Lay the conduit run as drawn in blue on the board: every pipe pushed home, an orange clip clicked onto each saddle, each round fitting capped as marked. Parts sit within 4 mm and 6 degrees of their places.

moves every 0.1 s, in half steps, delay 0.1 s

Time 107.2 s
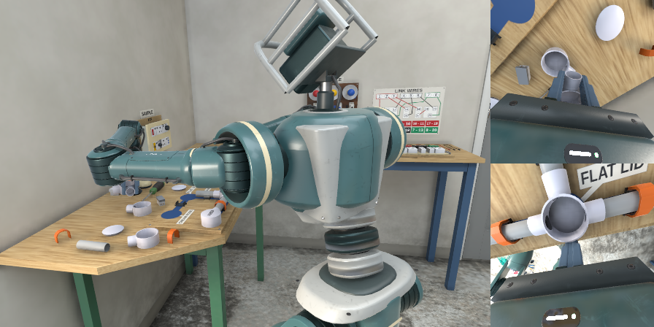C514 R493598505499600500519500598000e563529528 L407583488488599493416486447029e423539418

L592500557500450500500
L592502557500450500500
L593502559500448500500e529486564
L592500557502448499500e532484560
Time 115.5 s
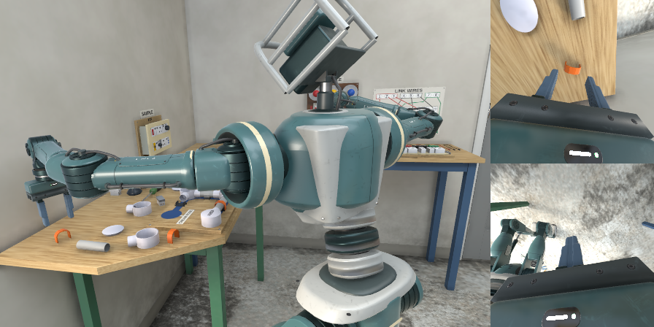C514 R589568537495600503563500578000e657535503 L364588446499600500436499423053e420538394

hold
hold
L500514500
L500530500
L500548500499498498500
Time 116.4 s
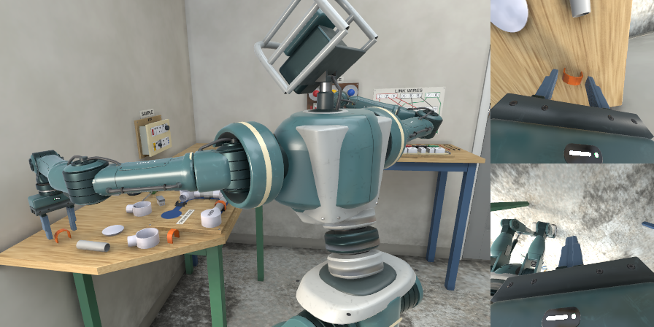C514 R589568537495600503563500578000e657535503 L364600446500600499437500422053e420542395

hold
hold
L500498500500500500460
L500498500500500500460
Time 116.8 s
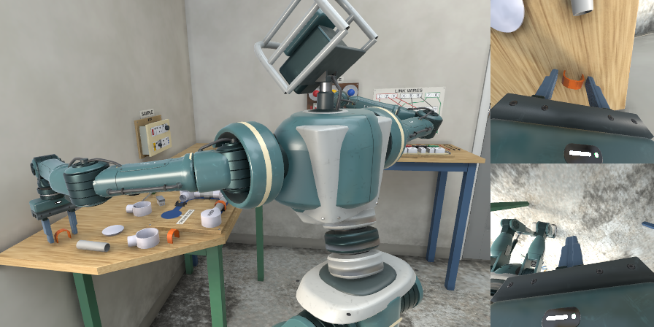C514 R589568537495600503563500578000e657535503 L364601446500600500437500422053e420543395

L500500500500500500460
L500500500500500500460
hold
hold
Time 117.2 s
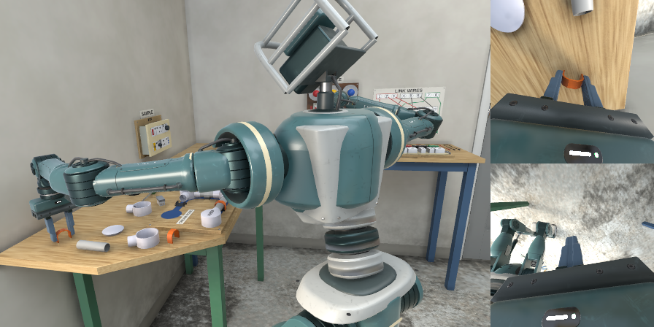C514 R589568537495600503563500578000e657535503 L364601446500600500437500422036e420543395

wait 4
L500482500
L500460500
L500432500
L500416500
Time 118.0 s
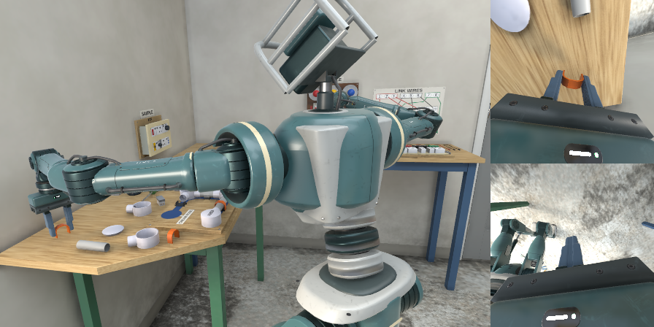C514 R589568537495600503563500578000e657535503 L364593446500600500437499422036e420540395

L500428500
L500452500
L500478500
hold
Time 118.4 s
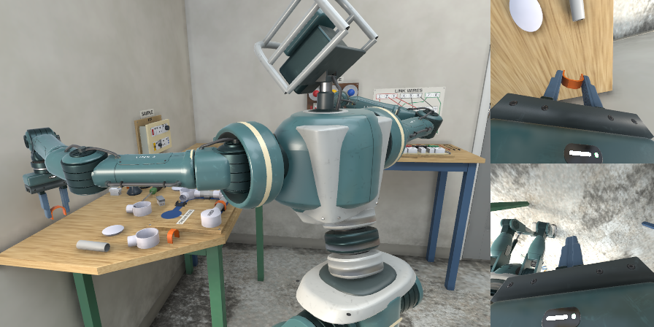C514 R589568537495600503563500578000e657535503 L364582446500600499437499422036e420536396

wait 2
B501498502
B502495505
B503492509
B505489513
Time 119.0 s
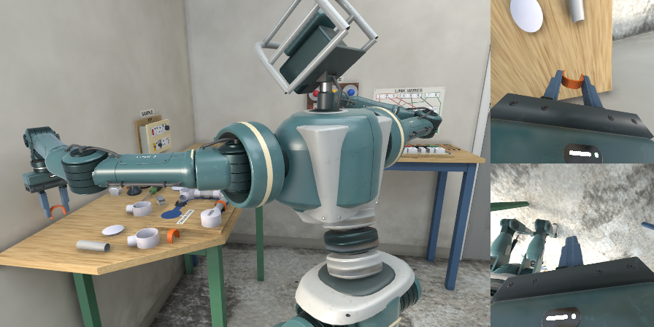C514 R589568538495600503562500578000e657535507 L365582445500600499438499422036e421536395

B506485517
B508482521
B509479525
B510476528
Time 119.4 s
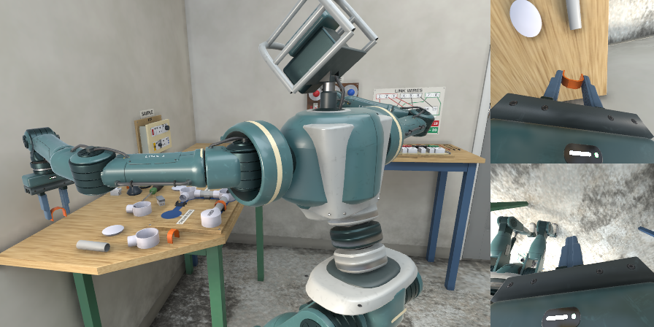C514 R586568546495600503558500582000e655535519 L367582441500600499442499418036e427536394

B511474530
B512472533
B514470535
B515467538
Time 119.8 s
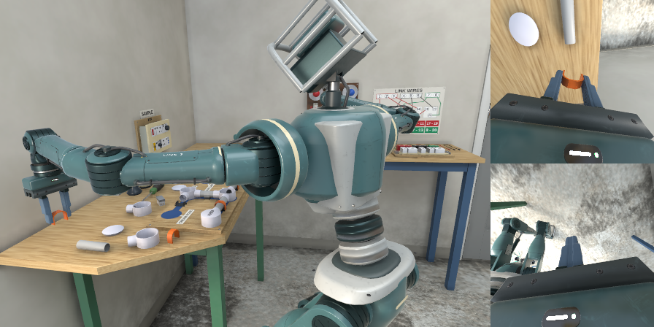C514 R580568559495600503550500587000e652535540 L373582434500600499450499413036e437536393

B515466540
B516464542
B517463543
B517462544
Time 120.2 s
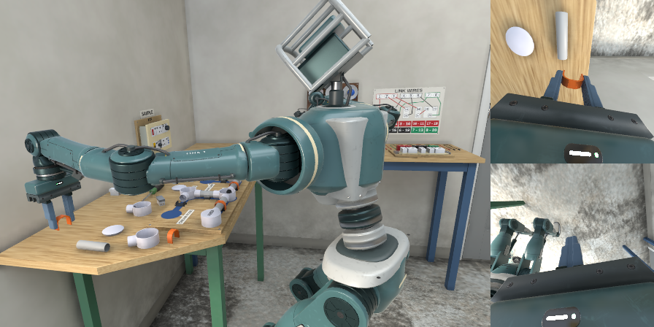C514 R571568576494600502539500592000e644535566 L381582425500600499461499408036e450536393

B517462545
B517462546
B517462545
B517461545
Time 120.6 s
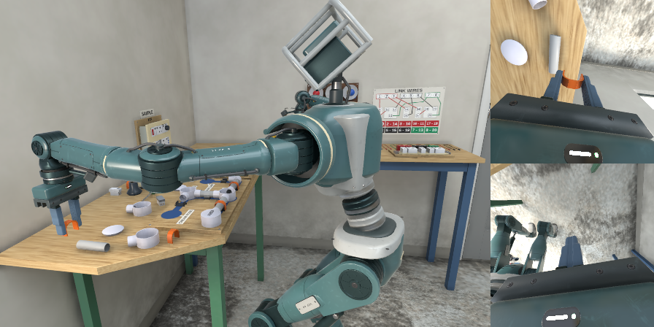C514 R559568592494600501526500597000e633535593 L391582417500600499474499403036e464536395

B517462544
B517463544
B517464542
B516465541
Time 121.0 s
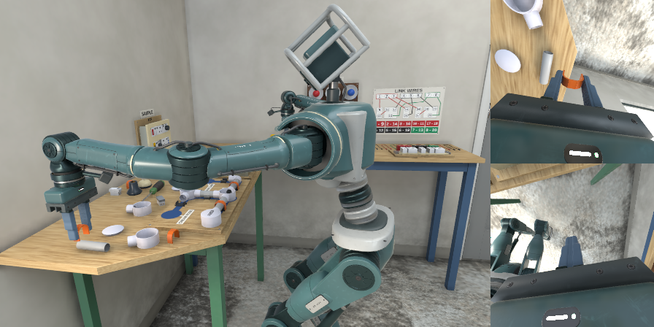C514 R545568607494600500513501599000e618535617 L401582411500600499487499401036e477536398

B514467539
B513469536
B513471533
B512473531
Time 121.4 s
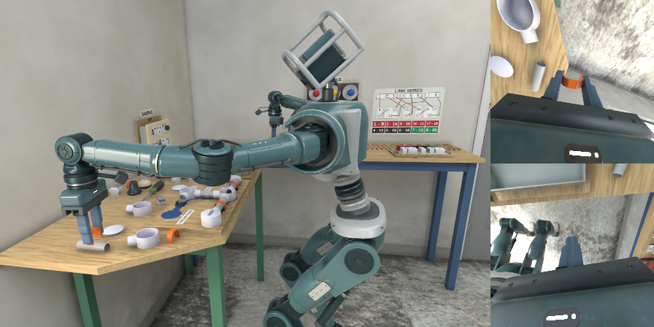C514 R532568618494600500501500600000e603535635 L411582407500600499499499400036e487536403

B510476528
B509479525
B508482522
B507484519
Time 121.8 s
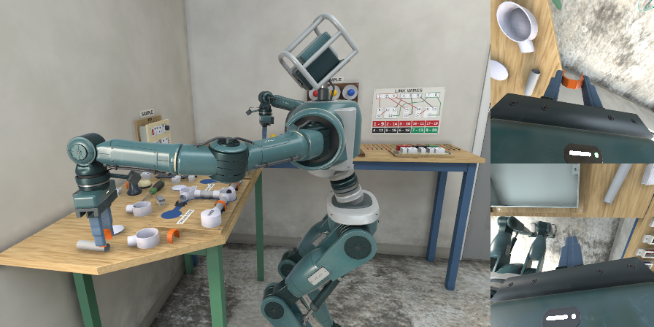C514 R521568624494600499493500600000e592535647 L418582405500600499507499400036e494536406

B505487514
B504491510
B502494507
hold
